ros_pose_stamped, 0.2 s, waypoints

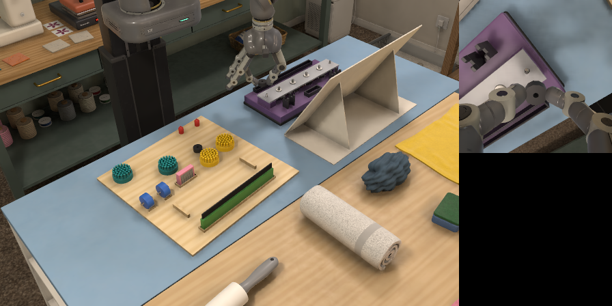R 473 184 977, 1 -1 -100, -56 -83 0, 21, tips 0 -23 176, 30 103 173, 0 21 178, -30 104 172. Base. Camera 1562 -632 1808, -65 41 -64, 56 83 -4
pose: {position: {x: 0.4734, y: 0.1845, z: 0.9768}, orientation: {x: 0.955, y: -0.296, z: 0.004, w: 0.003}}
gripper: {position: 0.0209}
thumb: {thumb_x: 0.0000, thumb_y: -0.0228, thumb_z: 0.1756}
index: {index_x: 0.0303, index_y: 0.1033, index_z: 0.1732}
middle: {middle_x: 0.0000, middle_y: 0.0214, middle_z: 0.1777}
ring: {ring_x: -0.0303, ring_y: 0.1043, ring_z: 0.1725}
base: {forward: 0.0000, left: 0.0000, turn_left: 0.000}

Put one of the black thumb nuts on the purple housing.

pose: {position: {x: 0.4698, y: 0.2855, z: 0.9824}, orientation: {x: 0.953, y: -0.302, z: 0.002, w: 0.002}}
gripper: {position: 0.0072}
thumb: {thumb_x: 0.0000, thumb_y: -0.0137, thumb_z: 0.1726}
index: {index_x: 0.0303, index_y: 0.1084, index_z: 0.1697}
middle: {middle_x: 0.0000, middle_y: 0.0068, middle_z: 0.1727}
ring: {ring_x: -0.0303, ring_y: 0.1042, ring_z: 0.1726}
base: {forward: 0.0008, left: 0.0000, turn_left: 0.000}
